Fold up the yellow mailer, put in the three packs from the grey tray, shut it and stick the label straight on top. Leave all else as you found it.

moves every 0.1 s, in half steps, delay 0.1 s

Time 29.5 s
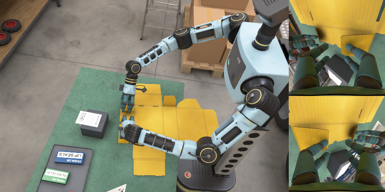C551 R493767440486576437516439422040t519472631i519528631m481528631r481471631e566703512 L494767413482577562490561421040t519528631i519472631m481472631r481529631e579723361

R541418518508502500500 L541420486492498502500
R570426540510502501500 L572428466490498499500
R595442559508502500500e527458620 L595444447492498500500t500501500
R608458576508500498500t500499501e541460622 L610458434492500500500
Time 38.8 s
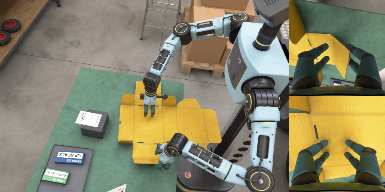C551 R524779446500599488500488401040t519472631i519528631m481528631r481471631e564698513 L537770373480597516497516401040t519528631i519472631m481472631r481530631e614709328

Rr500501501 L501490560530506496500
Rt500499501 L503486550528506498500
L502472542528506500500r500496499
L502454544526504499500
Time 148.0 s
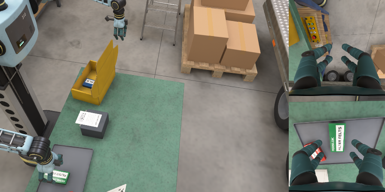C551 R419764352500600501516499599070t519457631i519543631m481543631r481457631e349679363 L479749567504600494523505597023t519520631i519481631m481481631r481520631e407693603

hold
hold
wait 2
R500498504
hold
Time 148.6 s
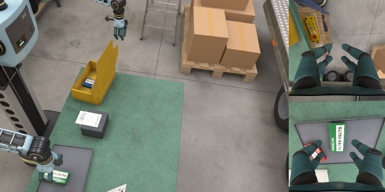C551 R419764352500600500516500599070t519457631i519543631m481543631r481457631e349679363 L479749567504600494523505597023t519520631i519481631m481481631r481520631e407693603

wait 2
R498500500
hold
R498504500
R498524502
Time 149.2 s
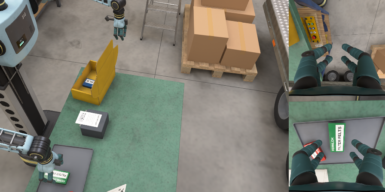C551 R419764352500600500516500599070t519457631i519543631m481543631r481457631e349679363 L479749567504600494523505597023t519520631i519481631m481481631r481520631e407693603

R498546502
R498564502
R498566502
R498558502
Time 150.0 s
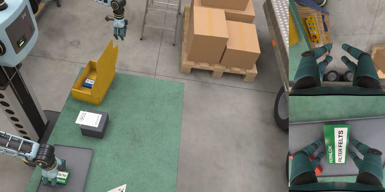C551 R419780353500600500516500599070t519457631i519543631m481543631r481457631e355684363 L479749567504600494523505597023t519520631i519481631m481481631r481520631e407693603

hold
Rt500507500i500494500m500494500r500506500
Rt500513500i500488500m500488500r500512500
Rt500513500i500488500m500488500r500512500
Rt500502500i500498500m500498500r500503500
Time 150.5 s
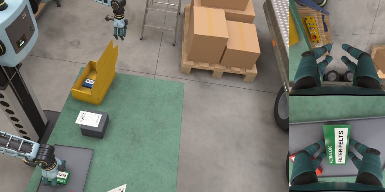C551 R419780353500600500516500599054t519466631i519536631m481536631r481464631e355684363 L479749567504600494523505597023t519520631i519481631m481481631r481520631e407693603

Rt500505500i500491499m500491499r500509499
Rt500511498i500481497m500482497r500517497
R498496502t500516496i500476494m500476494r500523494
R498478502
R498454502t500514497r500521495
R498426508
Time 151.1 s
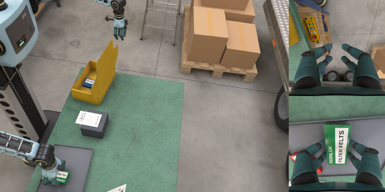C551 R420778353500600500516500599049t519468630i519534631m481533631r481468631e355684363 L479749567504600494523505597023t519520631i519481631m481481631r481520631e407693603

R499408518
R504402546
R506412578500502500500
R509436608
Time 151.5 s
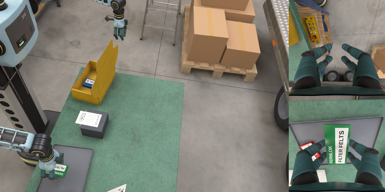C551 R420764357500600500516500599049t519468630i519534631m481533631r481468631e349680363 L479749567504600494523505597023t519520631i519481631m481481631r481520631e407693603

R510460626500504502500
R512478638502504502500
R513488642
R513490642502504500500
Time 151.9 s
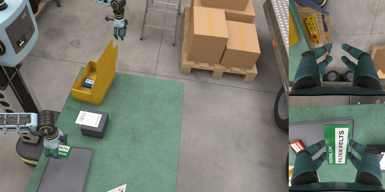C551 R422757377500600499519501598049t519468630i519534631m481533631r481468631e349679363 L479749567504600494523505597023t519520631i519481631m481481631r481520631e407693603

R513490642e562514505
R510490640502504500500e570514509
R511490640e579514512
R511490640502504500500e589516520
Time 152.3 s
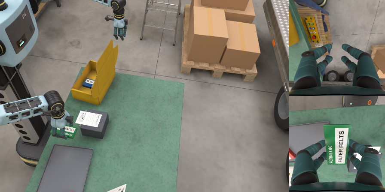C551 R424755401500600499521500598049t519468630i519534631m481533631r481468631e358681363 L479749567504600494523505597023t519520631i519481631m481481631r481520631e407693603

R513490640
R512490640502504500500
R511490640
R510490638502504500500
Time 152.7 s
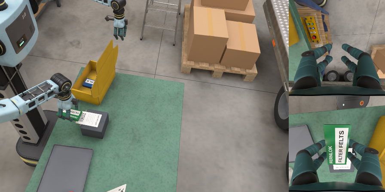C551 R426754424500600500523500597049t519468630i519534631m481533631r481468631e374684367 L479749567504600494523505597023t519520631i519481631m481481631r481520631e407693603

R512490638
R514490637
R518492637500502500500e602516589
R526494635502504500500e597512602
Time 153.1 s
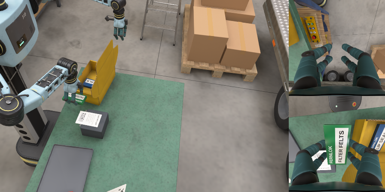C551 R429752447500600500524500597049t519468630i519534631m481533631r481468631e391688378 L479749568504600494523505597023t519520631i519481631m481481631r481520631e407693603

R534496633
R542498630502504498500
R550500628502504498500
R554506626
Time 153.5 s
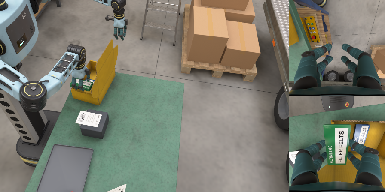C551 R435752470499600499527501596049t519468630i519534631m481533631r481468631e407691396 L479749568504600494523505597023t519520631i519481631m481481631r481520631e407693603

R556518618502504498500
R544550592
R531582563
R515598529
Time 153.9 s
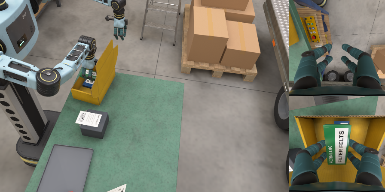C551 R444757489499600499529501596049t519468630i519534631m481533631r481468631e415693417 L479749568504600494523505597023t519520631i519481631m481481631r481520631e407693603

R504598510e491538528
R500580498
R500562496
R500536496
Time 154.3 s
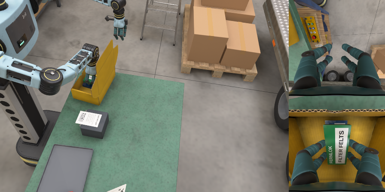C551 R445772492499600500529501596049t519468630i519534631m481533631r481468631e414700424 L479749568504600494523505597023t519520631i519481631m481481631r481520631e407693603

hold
R498504496
hold
hold
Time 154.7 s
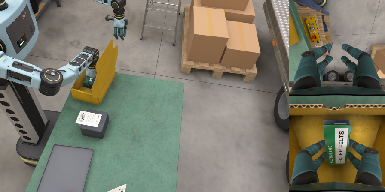C551 R445775492500600500529500596049t519468630i519534631m481533631r481468631e413702424 L479749568504600494523505597023t519520631i519481631m481481631r481520631e407693603

hold
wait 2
R496498496
hold
hold
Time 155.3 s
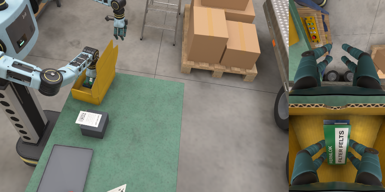C551 R445775491500600500529500596049t519468630i519534631m481533631r481468631e413702424 L479749568504600494523505597023t519520631i519481631m481481631r481520631e407693603

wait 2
Rt500507499i500488498m500488498r500511498
Rt500499500i500499500m500499500r500499500
Rt500498500i500502500m500502500r500498500
Rt500496500i500504500m500504500r500496500
Rt500493500i500508500m500508500r500493500
Rt500493500
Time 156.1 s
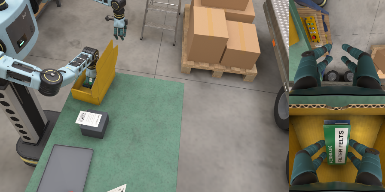C551 R445775491500600500529500596056t519464630i519537631m481536631r481464631e413702424 L479749568504600494523505597023t519520631i519481631m481481631r481520631e407693603

Ri500503500m500504500
Rt500499500m500501500
R498488498
R498466498
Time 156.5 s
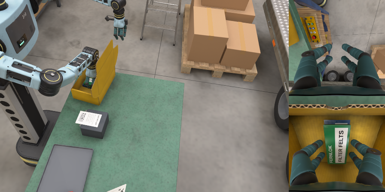C551 R445775491500600500529500596067t519459630i519541631m481541631r481459631e413702424 L479749568504600494523505597023t519520631i519481631m481481631r481520631e407693603

R498438498
R498414496
R493402484
R486400463500498500500
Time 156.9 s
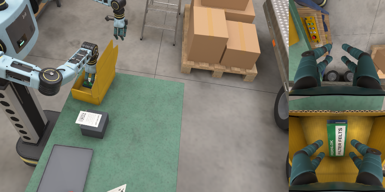C551 R445765491500600500529500596066t519459631i519541631m481541631r481459631e414699422 L479749568504600494523505597023t519520631i519481631m481481631r481520631e407693603

R479416433498494500500e497456432
R471446403498492500500
R464474382496490502500
R460490372496490502500
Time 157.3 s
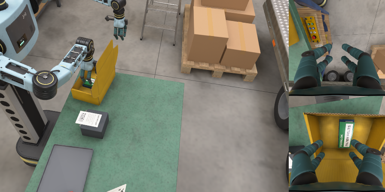C551 R442752480501600500526500597066t519459631i519541631m481541631r481459631e414692411 L479749568504600494523505597023t519520631i519481631m481481631r481520631e407693603

R460496370496490502500
R460498370496490502500
R464498370496490502500
R472500369496490502500e424478409
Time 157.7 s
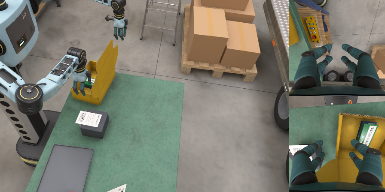C551 R436752459501600499520501598066t519459631i519541631m481541631r481459631e405690392 L479749568504600494523505597023t519520631i519481631m481481631r481520631e407693603

R484502367496490502500
R498504366496490502500
R512506365496490502500
R526506369496490502500
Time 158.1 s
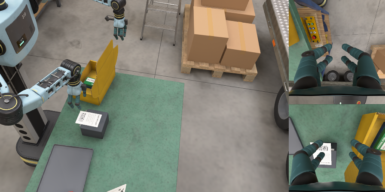C551 R434752437501600497514503599066t519459631i519541631m481541631r481459631e391687378 L479749568504600494523505597023t519520631i519481631m481481631r481520631e407693603

R530508370496490500500
R528508371496490500500
R518508369496490500500
R508506367496490500500
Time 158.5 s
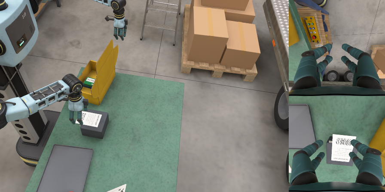C551 R439753415500600496508504600066t519459631i519541631m481541631r481459631e381685371 L479749568504600494523505597023t519520631i519481631m481481631r481520631e407693603

R496506368496488500500
R488506368496490498500
R484508369496490498500
R482508367496490500500
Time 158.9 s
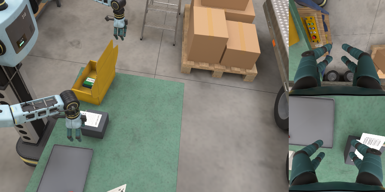C551 R439754393500600495501505600066t519459631i519541631m481541631r481459631e371683367 L479749567504600494523505597023t519520631i519481631m481481631r481520631e407693603

R480508369496490500500
R480506369496490500500
R480506369496490498500
R480506369496490500500e480490495
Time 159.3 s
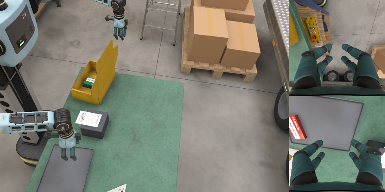C551 R436756371501600493495507600066t519459631i519541631m481541631r481459631e363682364 L479749567504600494523505597023t519520631i519481631m481481631r481520631e407693603

R480506369496490500500
R480506371496490500500
R480506371496490498500
R480508373494490498500
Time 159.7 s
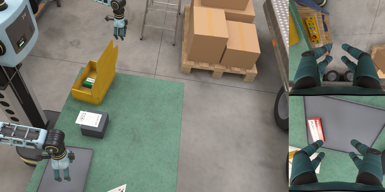C551 R433757348501600492489508599066t519459631i519541631m481541631r481459631e360681364 L479749567504600494523505597023t519520631i519481631m481481631r481520631e407693603

R483516387496492498500
R488532410496494500500
R491538440496496500500
hold
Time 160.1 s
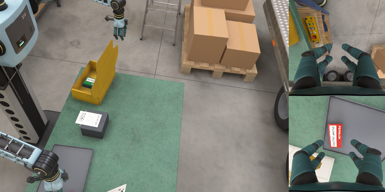C551 R431761330501600491485509598066t519459631i519541631m481541631r481459631e362682364 L479749567504600494523505597023t519520631i519481631m481481631r481520631e407693603

R498512490
hold
hold
hold
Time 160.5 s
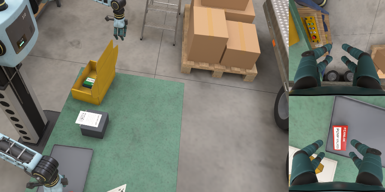C551 R431763327502599490484510598066t519459631i519541631m481541631r481459631e364684365 L479749567504600494523505597023t519520631i519481631m481481631r481520631e407693603

hold
hold
R498498504
R498498506
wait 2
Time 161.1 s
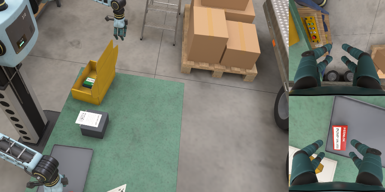C551 R431764328502599490484511598066t519459631i519541631m481541631r481459631e364684365 L479749567504600494523505597023t519520631i519481631m481481631r481520631e407693603

hold
R504524504
R508548508
R510566510
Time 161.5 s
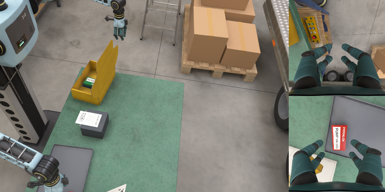C551 R431765328501599490484510598066t519459631i519541631m481541631r481459631e364684365 L479749567504600494523505597023t519520631i519481631m481481631r481520631e407693603

R506568506
R502558504
R498546502
R498528502
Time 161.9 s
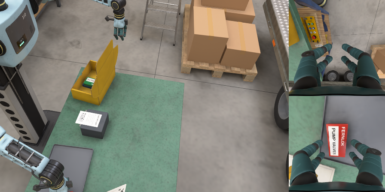C551 R433777329501599490484510598066t519459631i519541631m481541631r481459631e370689367 L479749567504600494523505597023t519520631i519481631m481481631r481520631e407693603

hold
hold
hold
hold
Rt500513500i500488500m500488500r500512500
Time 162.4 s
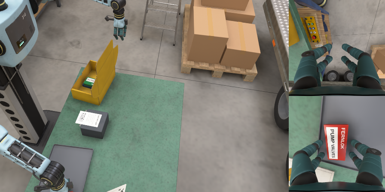C551 R433779329502599490484510598066t519459631i519541631m481541631r481459631e371691368 L479749567504600494523505597023t519520631i519481631m481481631r481520631e407693603

hold
Rt500512500i500488500m500488500r500512500
Rt500501500i500499500m500495500r500505500
Rt500502500i500495499m500496499r500504500
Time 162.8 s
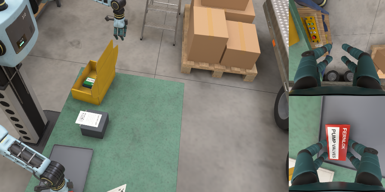C551 R433779329502599490484510598047t519469631i519533631m481532631r481469631e371691368 L479749567504600494523505597023t519520631i519481631m481481631r481520631e407693603

Rt500508498i500486497m500486497r500512497
Rt500515496i500477494m500478494r500521494
Rt500516496i500475493m500476493r500524493
R498486500
R498468500r500522494e496482494
R498440504e483468489
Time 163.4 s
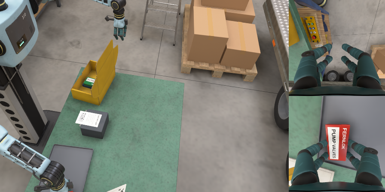C551 R433778329502599490484510598044t519471630i519531631m481531631r481471631e371690368 L479749567504600494523505597023t519520631i519481631m481481631r481520631e407693603

R498418510
R499406530500502500500
R505406558502504500500
R508422590502506500500
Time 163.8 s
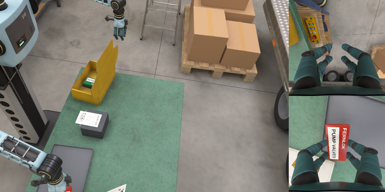C551 R433765331502599489485511598044t519471630i519531631m481530631r481471631e366685365 L479749567504600494523505597023t519520631i519481631m481481631r481520631e407693603

R511446614502508500500
R514470627500510502500
R514484633500510502500
R514490637502510502500
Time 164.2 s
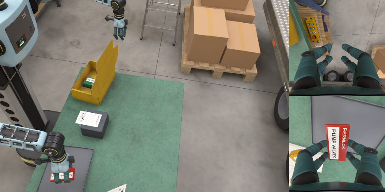C551 R435757350501599489489511599044t519471630i519531631m481530631r481471631e361681364 L479749567504600494523505597023t519520631i519481631m481481631r481520631e407693603

R514492639502510500500
R512492640502512500500e534502506
R512492640502512500500e545504510
R512492638502512500500e549504512
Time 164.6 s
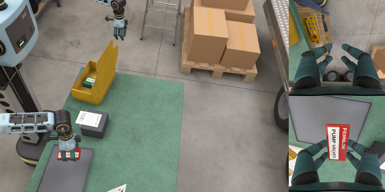C551 R437755372501599489495511599044t519471630i519531631m481530631r481471631e363681364 L479749567504600494523505597023t519520631i519481631m481481631r481520631e407693603

R514492637502510500500e559508517
R512492638502510500500e565506521
R508492638502510500500e567508525
R500492638502510500500
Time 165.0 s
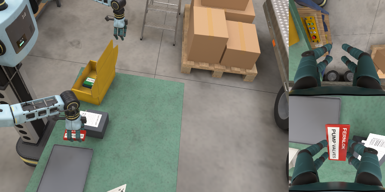C551 R440754395500599489502511599044t519471630i519531631m481530631r481471631e372682367 L479749567504600494523505597023t519520631i519481631m481481631r481520631e407693603

R492492637502510500500
R482492635502510500500
R470490632502510500500
R466490630502510500500
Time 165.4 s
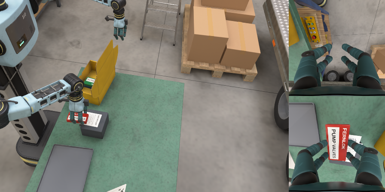C551 R439753418500599489508511599044t519471630i519531631m481530631r481471631e383684372 L479749567504600494523505597023t519520631i519481631m481481631r481520631e407693603

R466492630502512500500
R478494631502512502500e577514564
R490496635502512502500
R508498634502510500500
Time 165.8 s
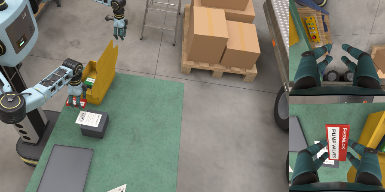C551 R434752440499599489515511598044t519471630i519531631m481530631r481471631e393687379 L479749567504600494523505597023t519520631i519481631m481481631r481520631e407693603

R522498633502510500500
R532500631502510500500
R536500628502510500500
R538502626502510498500
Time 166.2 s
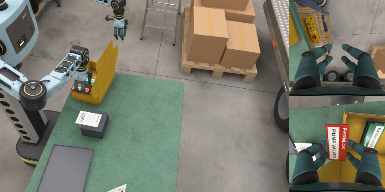C551 R438752462497599489521511597044t519471630i519531631m481530631r481471631e407690396 L479749568504600494523505597023t519520631i519481631m481481631r481520631e407693603

R540502626502510498500e546504628
R538518618502510498500
R535542602502508498500
R523568573502506498500
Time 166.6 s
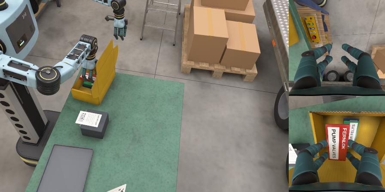C551 R444754484496599489526511596044t519471630i519531631m481530631r481471631e415691417 L479749568504600494523505597023t519520631i519481631m481481631r481520631e407693603

R514582539
R505578512
R500566498
R500546496
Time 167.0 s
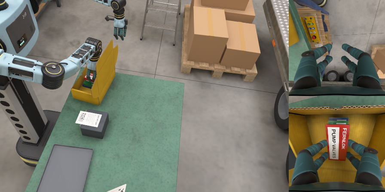C551 R447766491496599490528511595044t519471630i519531631m481530631r481471631e415697429 L479749568504600494523505597023t519520631i519481631m481481631r481520631e407693603

R500524496
hold
hold
hold
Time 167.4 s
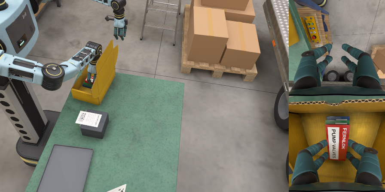C551 R447771491496599490528511595044t519471630i519531631m481530631r481471631e414699430 L479749568504600494523505597023t519520631i519481631m481481631r481520631e407693603

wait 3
R496498496
R496498494
hold
hold
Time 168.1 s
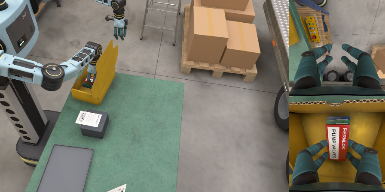C551 R447771491497599490528510595044t519471630i519531631m481530631r481471631e414699429 L479749568504600494523505597023t519520631i519481631m481481631r481520631e407693603

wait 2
Rt500508498i500486497m500487497r500512497
Rt500501500i500499500m500499500r500501500
Rt500498500i500502500m500502500r500498500
Rt500496500i500504500m500504500r500496500
Rt500491500i500508500m500508500r500491500
Rt500490500i500509500m500509500r500490500
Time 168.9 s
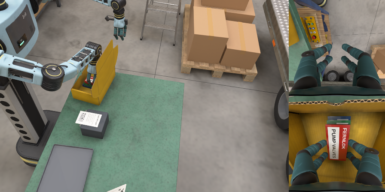C551 R447771490497599490528510595051t519468630i519535631m481534631r481467631e414699429 L479749568504600494523505597023t519520631i519481631m481481631r481520631e407693603

Rt500493500i500505500m500506500r500493500
Rm500502500r500497500
Rt500500501
hold
R498492498
R498474498
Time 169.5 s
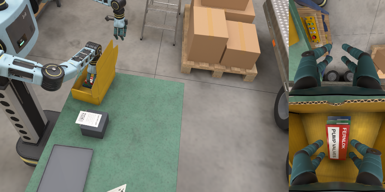C551 R447771490497599490528510595065t519460631i519541631m481541631r481459631e414699429 L479749568504600494523505597023t519520631i519481631m481481631r481520631e407693603

R498452498
R498434498e510466490
R498422498
R498420498
